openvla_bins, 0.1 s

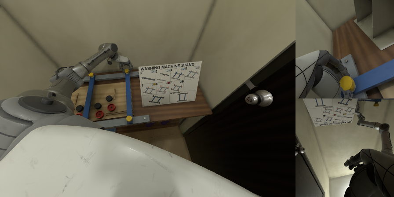R 281 406 368, 49 -67 -55, -60 -72 35, 104, tips 9 -10 133, 25 112 135, 7 113 135, -11 113 131. L -182 -241 898, -1 52 85, -96 24 -16, 27, tips 15 -29 134, 26 -72 135, 7 -72 135, -10 -44 66. Base. Camera 719, 0 -53 -85

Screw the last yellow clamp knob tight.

128 128 128 128 128 128 255 128 128 128 128 128 128 128 128 128 128 128 128 128 128 128 128 128 128 30 128 131 130 128 126 129 128 127 129 128 128 127 128 128 128
